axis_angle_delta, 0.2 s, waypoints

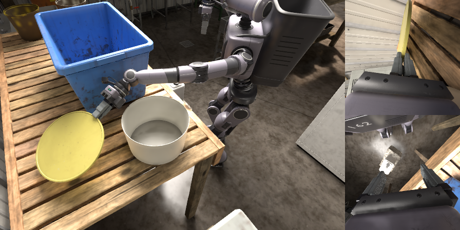R 275 48 272, 0 0 -100, 0 100 0, 94. L 612 742 169, 44 80 -40, -17 -36 -92, 9. Camera 206 1217 774, 14 -67 -73, -97 -23 2

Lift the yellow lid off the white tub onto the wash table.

right position: 0.0 0.0 0.0
left position: -0.3 -0.9 -3.5; rotation: -0.16 0.19 0.97 7.2; gripper: 0.1
